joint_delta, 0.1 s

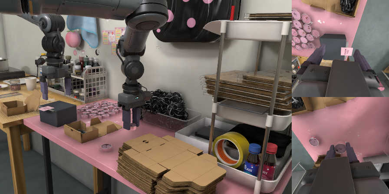R joints 90 27 -112 84 -67 2 59, 528 -172 72, 0 0 -100, 100 -2 0, 37. L joints 101 35 -114 113 -70 1 76, 429 167 139, 0 0 -100, -100 1 0, 94. Torso joints 467. Base. Camera -92 -762 415, 74 62 -27, 65 -76 3

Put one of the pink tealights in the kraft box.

R520465502543489503574498 L513503507508490512505500 T488 B500500500
